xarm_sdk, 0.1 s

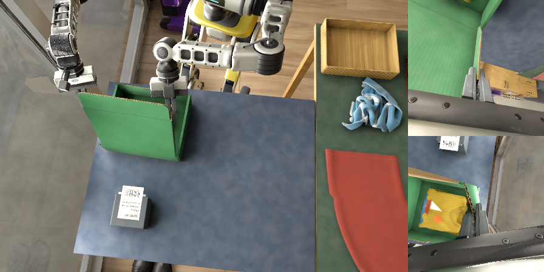R 599 -224 274, 41 21 -89, 60 -80 9, 3. L 525 47 269, 62 30 -73, -44 90 -1, 3. Base. Camera 819 286 1220, -27 -12 -96, -39 92 0
right.set_servo_cartesian([599.3, -224.3, 274.5, 174.3, -27.1, 39.4])
right.set_gripper_position(19)
left.set_servo_cartesian([524.7, 47.3, 269.1, -179.3, 43.3, -153.3])
left.set_gripper_position(25)
base.move(0.0, 0.0, 0.0)

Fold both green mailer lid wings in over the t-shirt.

right.set_servo_cartesian([596.8, -219.2, 273.4, 175.7, -27.9, 32.8])
right.set_gripper_position(1)
left.set_servo_cartesian([524.8, 48.2, 268.1, -181.0, 42.7, -154.4])
left.set_gripper_position(0)
base.move(0.2, 0.0, 0.0)
